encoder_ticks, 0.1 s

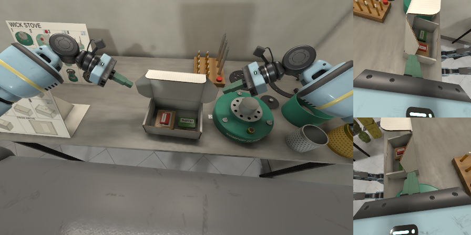R joints 89 47 -60 90 113 -69 -58, 549 -158 180, 0 77 -64, 100 -1 -1, 0. L joints 91 55 -62 87 120 -72 -67, 549 229 181, 1 -77 -64, -100 -1 0, 0. Torso joints 405. Base. Head 5 58. Camera 183 6 536, 53 4 -85, 8 -100 0
3059,2586,1367,3077,3332,1267,1393,0,3079,2669,1342,3038,3411,1230,1289,0,405,0,0,2048,2103,2706

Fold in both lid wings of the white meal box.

3061,2585,1367,3073,3331,1265,1391,0,3081,2667,1343,3033,3409,1228,1288,0,405,0,0,2048,2103,2706
